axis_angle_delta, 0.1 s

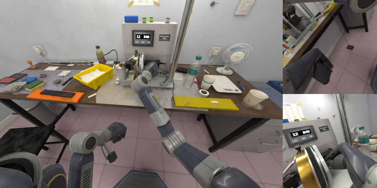R 697 25 913, 86 28 -42, 45 -79 41, 0, tips 15 42 125, 24 48 125, 7 48 126, -10 42 57, -22 41 52. L 327 134 668, 9 -6 -99, -84 53 -11, 0, tips 21 -44 80, 17 -48 125, 6 -44 75, -10 -40 66, -22 -39 60. Base. Head 6 43. Camera 115 9 1208, 73 7 -68, 10 -100 0

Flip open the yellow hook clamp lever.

right thumb: 0.0 0.9 -0.3; index: -0.1 -0.4 -0.2; middle: -0.1 -0.4 -0.2; ring: 0.0 -0.1 0.0; little: 0.0 0.0 0.0
left position: 0.0 -0.1 1.7; rotation: -0.75 -0.47 0.46 0.1; thumb: 0.0 0.0 0.0; index: 0.0 0.1 -0.1; middle: 0.0 0.0 0.0; ring: 0.0 0.0 0.0; little: 0.0 0.0 0.0
base: 0.0 0.0 0.0
